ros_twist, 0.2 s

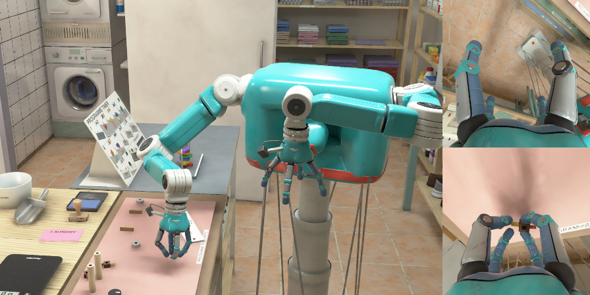R 396 -317 57, 15 -2 -99, -58 80 -10, 23, tips 0 -17 121, 19 0 123, 0 19 123, -15 0 121. L 419 24 329, 0 0 -100, 0 -100 0, 126, tips 0 73 123, 73 0 123, 0 -73 123, -73 0 123. Base. Camera 1638 296 902, -87 -33 -35, -35 94 0

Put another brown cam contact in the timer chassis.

right_twist: {linear: {x: -0.042, y: -0.086, z: 0.212}, angular: {x: 0.00, y: 0.00, z: -0.54}}
right_gripper: {position: 0.008}
right_thumb: {thumb_x: 0.000, thumb_y: 0.000, thumb_z: 0.000}
right_index: {index_x: 0.000, index_y: 0.000, index_z: 0.000}
right_middle: {middle_x: 0.000, middle_y: 0.000, middle_z: 0.000}
right_ring: {ring_x: 0.000, ring_y: 0.000, ring_z: 0.000}
left_twist: {linear: {x: 0.000, y: 0.000, z: 0.000}, angular: {x: 0.00, y: 0.00, z: 0.00}}
left_gripper: {position: 0.126}
left_thumb: {thumb_x: 0.000, thumb_y: 0.000, thumb_z: 0.000}
left_index: {index_x: 0.000, index_y: 0.000, index_z: 0.000}
left_middle: {middle_x: 0.000, middle_y: 0.000, middle_z: 0.000}
left_ring: {ring_x: 0.000, ring_y: 0.000, ring_z: 0.000}
cmd_vel: {linear: {x: 0.000, y: 0.000}, angular: {z: 0.00}}
